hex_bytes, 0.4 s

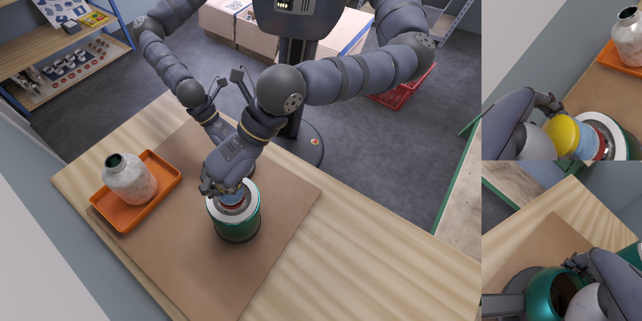R -58 605 418, 0 100 0, 81 0 -59, 94, tips 15 -9 124, 21 100 126, 4 100 125, -13 102 122, -28 95 107. L -52 439 231, 1 100 -3, 86 1 52, 52, tips 15 -13 124, 24 -80 125, 6 -80 125, -10 -43 56, -22 -42 51. Base. Camera 701, -5 84 54, 100 6 0

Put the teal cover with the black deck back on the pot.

8017FD83580F8038003578149798087F37438198057C07FD8007C37FF80082E7F98028018108008008006797F98B280D80878F80580079E806800800800800800800800800800
